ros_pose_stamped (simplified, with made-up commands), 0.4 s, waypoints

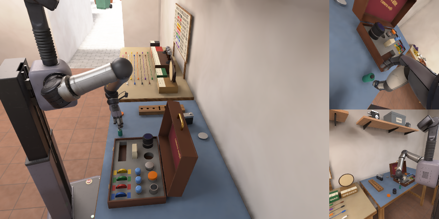R 315 -76 84, 0 1 -100, 1 -100 -1, 39, tips 12 14 104, 20 65 105, 5 65 105, -8 34 55. Base. Camera 195 -1010 803, 32 77 -56, 93 -36 4
pose: {position: {x: 0.3151, y: -0.0759, z: 0.0842}, orientation: {x: -1.000, y: -0.007, z: 0.002, w: 0.003}}
gripper: {position: 0.0387}
thumb: {thumb_x: 0.0123, thumb_y: 0.0140, thumb_z: 0.1042}
index: {index_x: 0.0199, index_y: 0.0654, index_z: 0.1052}
middle: {middle_x: 0.0055, middle_y: 0.0653, middle_z: 0.1049}
ring: {ring_x: -0.0083, ring_y: 0.0338, ring_z: 0.0553}
base: {forward: 0.0000, left: 0.0000, turn_left: 0.000}

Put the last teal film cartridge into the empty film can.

pose: {position: {x: 0.3160, y: -0.0752, z: 0.0596}, orientation: {x: -1.000, y: -0.007, z: -0.001, w: -0.002}}
gripper: {position: 0.0309}
thumb: {thumb_x: 0.0128, thumb_y: 0.0185, thumb_z: 0.1042}
index: {index_x: 0.0199, index_y: 0.0634, index_z: 0.1052}
middle: {middle_x: 0.0055, middle_y: 0.0633, middle_z: 0.1049}
ring: {ring_x: -0.0083, ring_y: 0.0342, ring_z: 0.0547}
base: {forward: 0.0000, left: -0.0001, turn_left: 0.000}
